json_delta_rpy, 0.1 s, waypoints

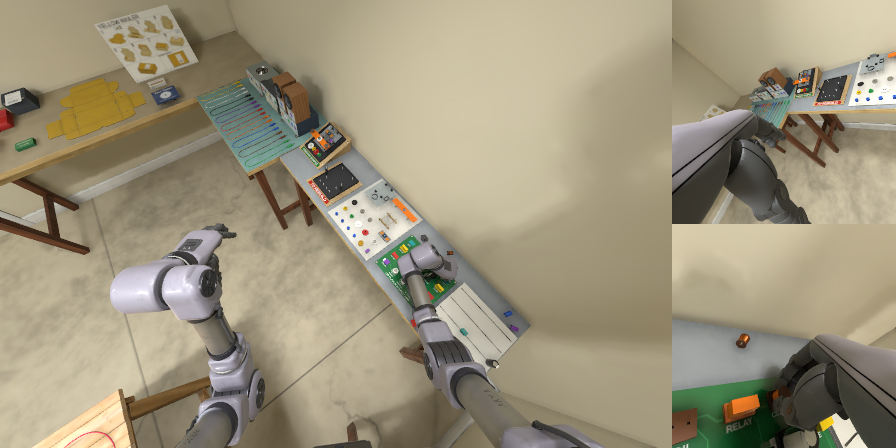R 406 -440 38, -1 -7 -100, -23 -97 7, 8, tips 13 38 123, 22 60 125, 5 60 125, -12 43 56, -28 40 51. L 428 264 373, 7 6 -100, -99 15 -6, 96, tips 15 12 123, 26 -105 124, 5 -106 125, -16 -106 122, -40 -102 103. Base. Head -6 64. Camera 221 -6 929, 43 -4 -90, -10 -100 0

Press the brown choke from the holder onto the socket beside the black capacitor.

{"right": {"position": {"x": -1.2, "y": -0.4, "z": 1.2}, "rotation": {"roll": 0.4, "pitch": 0.1, "yaw": 0.2}, "grip": 0.00, "thumb": {"thumb_x": 10.3, "thumb_y": 47.5, "thumb_z": -33.6}, "index": {"index_x": -2.0, "index_y": -27.6, "index_z": -14.2}, "middle": {"middle_x": 0.0, "middle_y": -27.5, "middle_z": -16.9}, "ring": {"ring_x": 0.0, "ring_y": -1.2, "ring_z": 1.0}, "little": {"little_x": 0.4, "little_y": -0.8, "little_z": 0.0}}, "left": {"position": {"x": -0.5, "y": -0.3, "z": 0.0}, "thumb": {"thumb_x": 0.0, "thumb_y": -0.3, "thumb_z": 0.1}, "little": {"little_x": 0.1, "little_y": -0.4, "little_z": 0.2}}, "base": {"forward": -0.3, "left": -0.1, "turn_left": 0.1}, "head": {"pan": 0.5, "tilt": 0.0}}
